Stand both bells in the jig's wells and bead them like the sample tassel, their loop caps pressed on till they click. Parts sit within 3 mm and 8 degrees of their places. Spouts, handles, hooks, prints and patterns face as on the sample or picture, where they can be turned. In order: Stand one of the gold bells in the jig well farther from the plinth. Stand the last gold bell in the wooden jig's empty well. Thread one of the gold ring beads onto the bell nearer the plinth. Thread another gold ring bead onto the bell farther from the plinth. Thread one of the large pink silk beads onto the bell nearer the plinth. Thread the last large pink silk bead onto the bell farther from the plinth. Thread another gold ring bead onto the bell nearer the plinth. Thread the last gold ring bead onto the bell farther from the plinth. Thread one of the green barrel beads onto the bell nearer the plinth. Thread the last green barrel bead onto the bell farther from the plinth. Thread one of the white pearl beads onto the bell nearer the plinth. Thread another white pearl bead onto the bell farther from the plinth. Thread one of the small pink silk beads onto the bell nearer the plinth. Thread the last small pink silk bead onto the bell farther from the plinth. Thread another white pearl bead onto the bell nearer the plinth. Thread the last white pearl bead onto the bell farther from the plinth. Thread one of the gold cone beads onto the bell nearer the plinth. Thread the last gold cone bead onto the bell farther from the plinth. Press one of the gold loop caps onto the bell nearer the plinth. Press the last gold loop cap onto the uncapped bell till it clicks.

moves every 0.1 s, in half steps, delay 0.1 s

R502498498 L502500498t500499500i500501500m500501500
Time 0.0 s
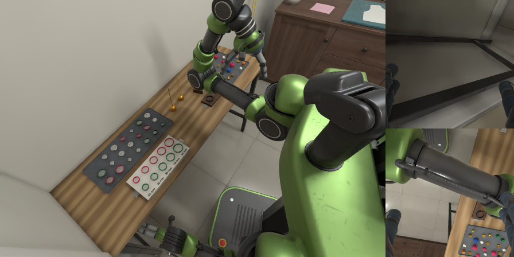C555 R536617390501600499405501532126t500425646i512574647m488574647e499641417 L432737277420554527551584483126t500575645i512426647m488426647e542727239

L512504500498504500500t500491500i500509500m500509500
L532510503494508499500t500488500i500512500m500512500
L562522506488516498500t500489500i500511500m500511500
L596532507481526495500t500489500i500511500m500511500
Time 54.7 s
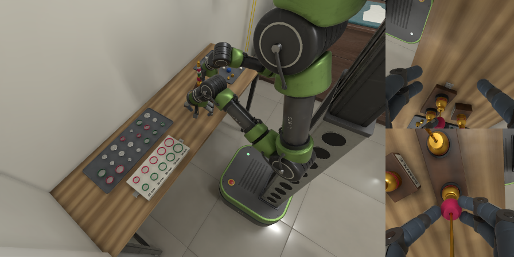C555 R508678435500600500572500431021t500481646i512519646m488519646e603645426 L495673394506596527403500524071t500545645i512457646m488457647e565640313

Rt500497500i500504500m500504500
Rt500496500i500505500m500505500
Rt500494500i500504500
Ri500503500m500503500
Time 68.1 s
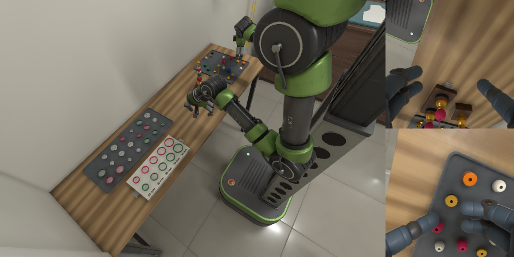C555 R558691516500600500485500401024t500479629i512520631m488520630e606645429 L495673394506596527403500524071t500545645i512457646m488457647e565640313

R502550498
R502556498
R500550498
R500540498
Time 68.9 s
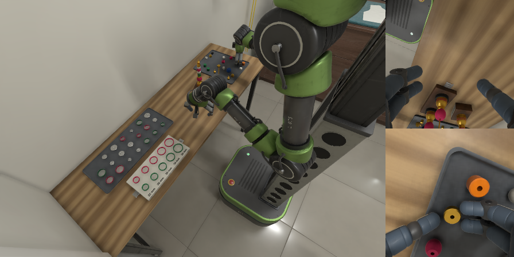C555 R558702516500600500484500401022t500480628i512520631m488520630e606645429 L495673394506596527403500524071t500545645i512457646m488457647e565640313

Ri500495500
R502504498t500503501i500495500m500495500
Rt500504501i500495500m500495500
Rt500504501i500495500m500495500
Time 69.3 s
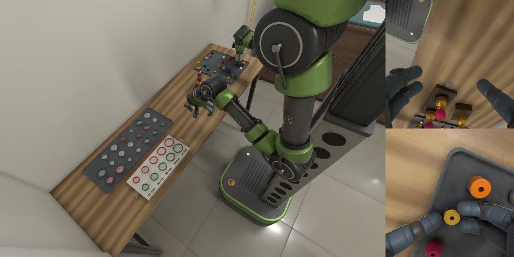C555 R558702516500600500484500401016t500483629i512516631m488516630e606645429 L495673394506596527403500524071t500545645i512457646m488457647e565640313

Rt500499501i500498500m500498500
Rt500501499i500499499
hold
Rt500503499i500498499
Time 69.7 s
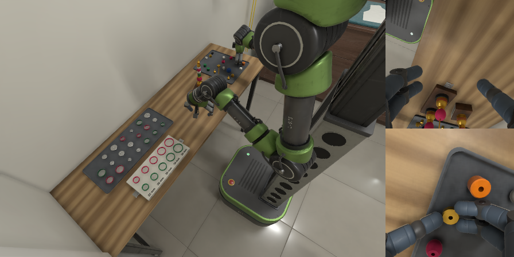C555 R558702516500600500484500401013t500483629i512514631m488514631e606645429 L495673394506596527403500524071t500545645i512457646m488457647e565640313

Rm500499499
hold
hold
R503496496
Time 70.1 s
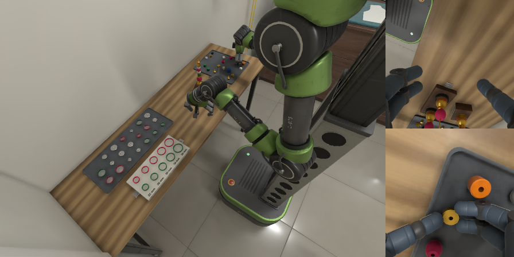C555 R558702516500600500484500401013t500484628i512514631m488514630e606645429 L495673394506596527403500524071t500545645i512457646m488457647e565640313

R501486496
R498466489500498500500
R491446480500496500500
R474428457500486500500
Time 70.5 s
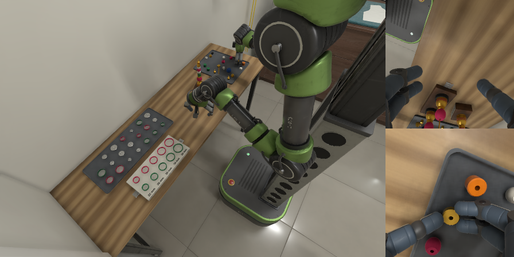C555 R558700515500600500485500401013t500484629i512514631m488514630e606645429 L495673394506596527403500524071t500545645i512457646m488457647e565640313

R458420433500476500500
R446418410500468500500
R441418399500464500500
R440420395500462500500
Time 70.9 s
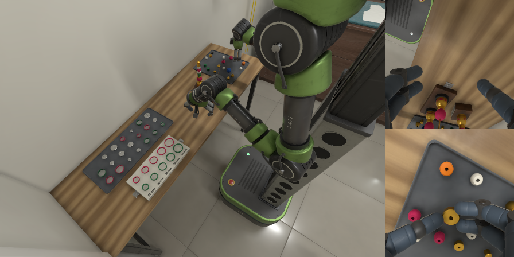C555 R552688506500600500497501400013t500484629i512514631m488514630e608645426 L495673394506596527403500524071t500545645i512457646m488457647e565640313

R438420395498462500500
R436420393498462500500
R436420395498462502500
R436420393498462502500
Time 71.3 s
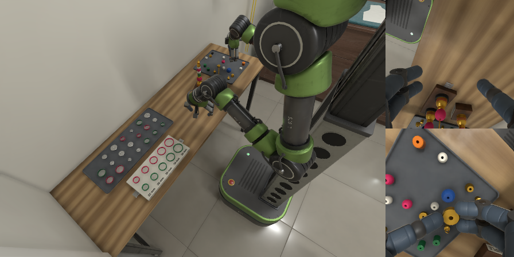C555 R542676490501600501517501401013t500484629i512514631m488514630e611645424 L495673394506596527403500524071t500545645i512457646m488457647e565640313

R436422393498462502500
R434422392498462500500
R434426392498460500500
R433432388498460500500
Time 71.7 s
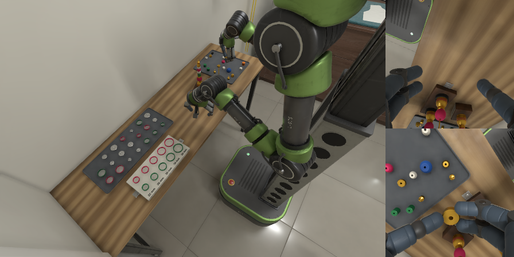C555 R532664474500600501536500407013t500484629i512514631m488514630e610645425 L495673394506596527403500524071t500545645i512457646m488457647e565640313

R431440386498460500500
R430450381498460502500
R428462379498462502500
R428476379498464502500
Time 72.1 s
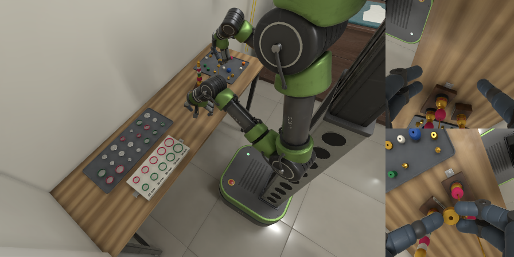C555 R521655457500600500555500416013t500484629i512514631m488514630e603645427 L495673394506596527403500524071t500545645i512457646m488457647e565640313

R430488381498466500500
R441494399500470500500
R454498422500476500500
R473498451
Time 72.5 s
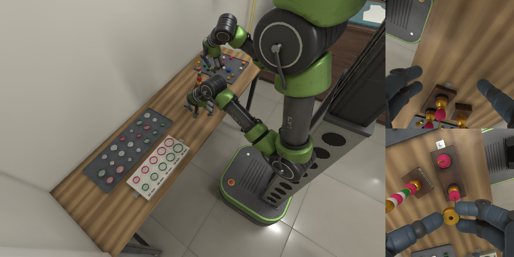C555 R510653440501600501569500427013t500484629i512514631m488514630e595644427 L495673394506596527403500524071t500545645i512457646m488457647e565640313

hold
hold
hold
R502500498498500502500
hold
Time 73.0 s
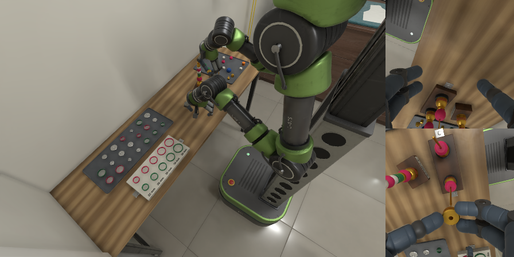C555 R508653435500600500572500431013t500484629i512514631m488514630e592644426 L495673394506596527403500524071t500545645i512457646m488457647e565640313

hold
R502498500
R502500500
R502512500
R502526500
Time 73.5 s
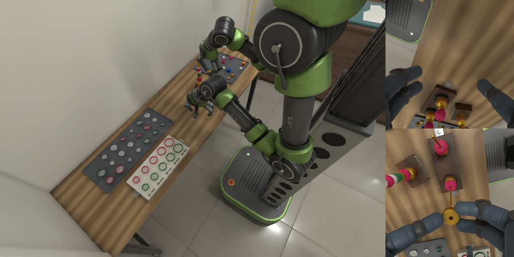C555 R508653435500600500572500431013t500484629i512514631m488514630e592644426 L495673394506596527403500524071t500545645i512457646m488457647e565640313

R504534501
R502534500
R502532498
R502536498
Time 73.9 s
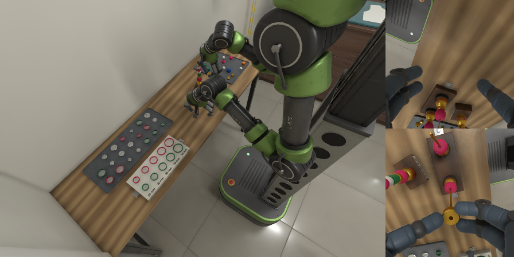C555 R508657435500600500572500431013t500484629i512514631m488514630e595644426 L495673394506596527403500524071t500545645i512457646m488457647e565640313

R502552498
R502570500
R502582500
R502586500
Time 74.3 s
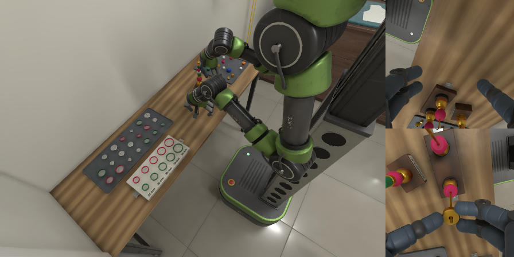C555 R508664435500600500572500431013t500484629i512514631m488514630e598645426 L495673394506596527403500524071t500545645i512457646m488457647e565640313

R502574498
R502558498t500501500
R502538498i500499500m500499500
Rt500499500i500501500m500501500
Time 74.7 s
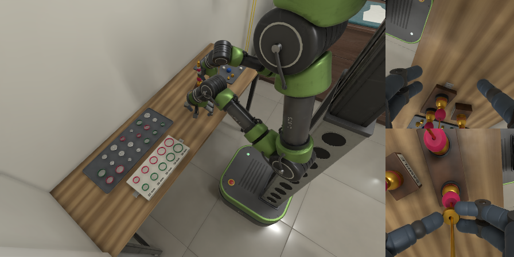C555 R508676435500600500572500431013t500484629i512514631m488514630e603645426 L495673394506596527403500524071t500545645i512457646m488457647e565640313

R502508500t500498500i500502500m500503500
Rt500496500i500504500m500504500
Ri500505500m500504500
Rm500503500
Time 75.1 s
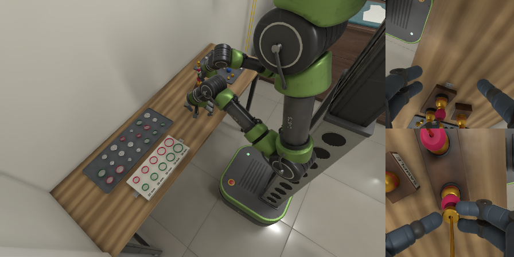C555 R508679435500600500572500431017t500482629i512516631m488516631e604645426 L495673394506596527403500524071t500545645i512457646m488457647e565640313

Rm500502500
Rt500499500
R502496498
R502478498
R502454498
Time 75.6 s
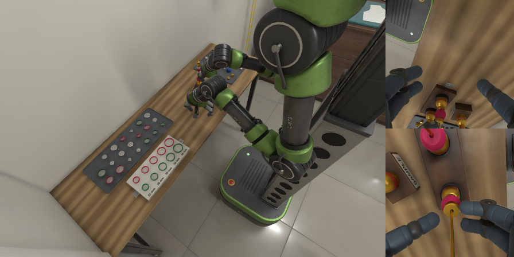C555 R508679435500600500572500431023t500479629i512520631m488520631e604645426 L495673394506596527403500524071t500545645i512457646m488457647e565640313

R502418500
R502388502
R507378519502506500500
R514386541502512498500
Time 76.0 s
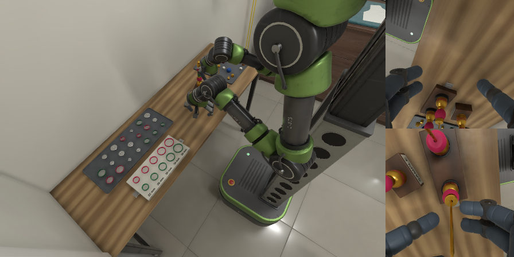C555 R508669435500600500572500431023t500479629i512520631m488520631e601645426 L495673394506596527403500524071t500545645i512457646m488457647e565640313

R522418576500526498500
R531452608500536498500
R536482629500544500500
R540502640500548500500
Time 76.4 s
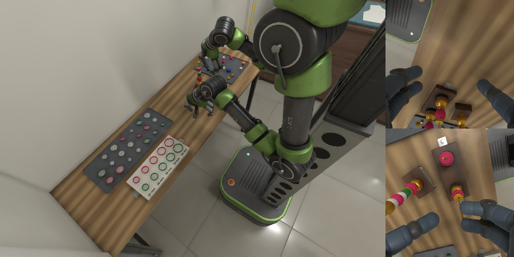C555 R510655444500600500565500424023t500479629i512520631m488520631e594644427 L495673394506596527403500524071t500545645i512457646m488457647e565640313

R538520640502550500500
R539536636502550500500
R536552627502552500500
R533566621502552500500
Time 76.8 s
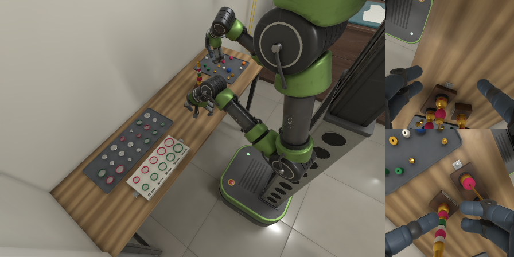C555 R516657466500600500543500410023t500479629i512520631m488520631e595644430 L495673394506596527403500524071t500545645i512457646m488457647e565640313

R533582613502552500500
R531594608502552500500
R530602604502550500500
R528606602502550500500
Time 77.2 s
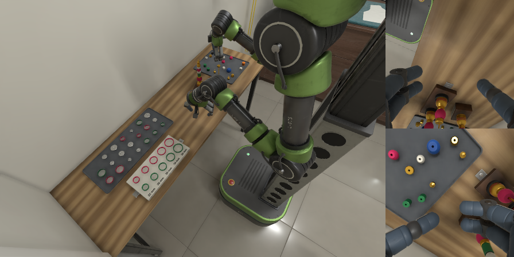C555 R520668484500600500517500401023t500479629i512520631m488520631e595644432 L495673394506596527403500524071t500545645i512457646m488457647e565640313

R529606600502548500500
R528602594502548500500
R524588579502540500500
R518566562502532500500
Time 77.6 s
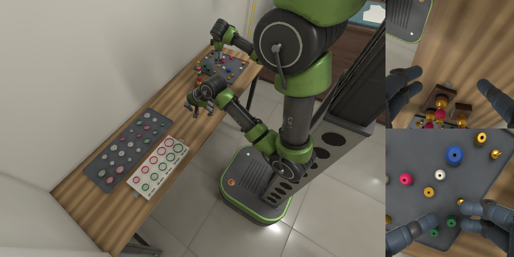C555 R525685499500600500490500400023t500479629i512520631m488520631e594644435 L495673394506596527403500524071t500545645i512457646m488457647e565640313

R512540538
R507520519
hold
hold
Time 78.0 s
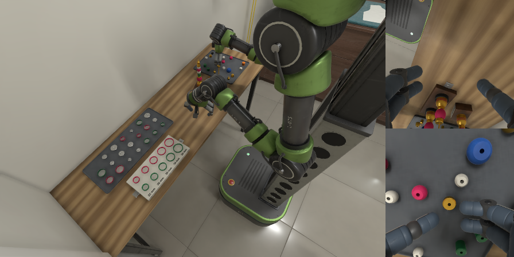C555 R527693507500600500477500403023t500479629i512520631m488520631e592643438 L495673394506596527403500524071t500545645i512457646m488457647e565640313

R502498498500500500500
hold
R500500498
R500512500
R500526500
R502538500
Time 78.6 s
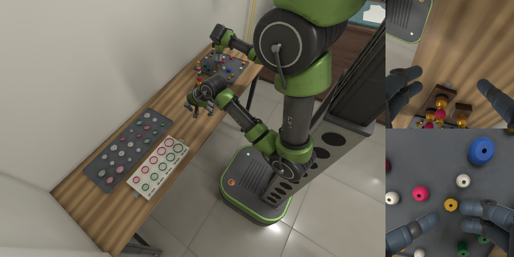C555 R527694508500600500477500403023t500479629i512520631m488520631e591643439 L495673394506596527403500524071t500545645i512457646m488457647e565640313

R502542500
R502538500
R502530498
R500518498
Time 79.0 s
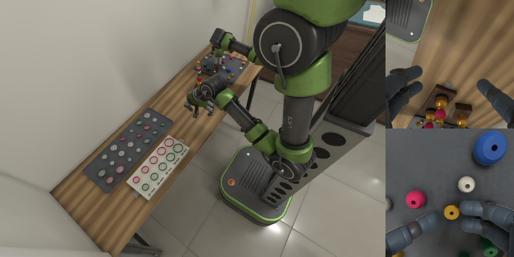C555 R527700508500600500477500403023t500479629i512520631m488520631e591643439 L495673394506596527403500524071t500545645i512457646m488457647e565640313

hold
hold
Rt500503501i500495500m500496500
Rt500504501m500495500
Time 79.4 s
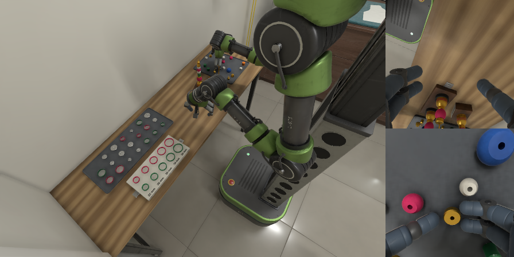C555 R527702508500600501477501403023t500479629i512520631m488520631e591643439 L495673394506596527403500524071t500545645i512457646m488457647e565640313

Ri500494500m500495500
Rt500505501i500494500m500495500
Ri500494500m500495500
Rt500501500i500499499m500499500
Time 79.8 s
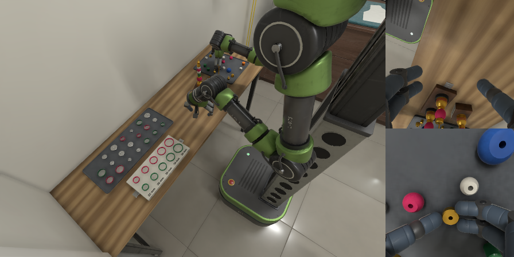C555 R527702508500600501477501403014t500483629i512514631m488515631e591643439 L495673394506596527403500524071t500545645i512457646m488457647e565640313

Rt500502499i500498498m500499499
Rt500502498
R503504496t500503498i500497498m500498498
Rt500503499m500498499
